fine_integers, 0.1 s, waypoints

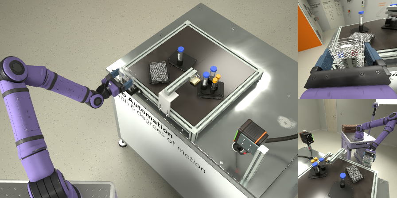R 842 -300 150, 70 -71 0, -71 -70 0, 85. Camera -214 -467 1475, 57 2 -82, 2 -100 -1
84205,-30008,14985,17518,-7285,17549,8460

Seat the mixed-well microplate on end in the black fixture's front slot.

84212,-29989,14785,17592,-7220,17573,9400
